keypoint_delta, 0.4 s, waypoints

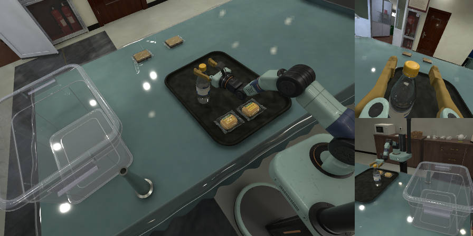R 47 528 648, -63 1 78, 78 -1 63, 75. Camera 756, -12 81 58, 99 14 0

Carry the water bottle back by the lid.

R501501499535499530461500471
